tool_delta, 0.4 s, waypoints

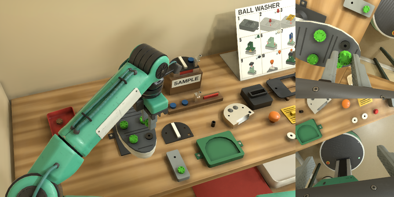R 466 540 686, 0 100 0, 99 0 13, 110. L 3 674 556, 0 100 0, 51 0 -86, 23. Base. Camera 934, 0 72 69, 100 0 0

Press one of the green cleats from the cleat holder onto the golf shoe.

R500500500 L500501513500500501477 B500500500
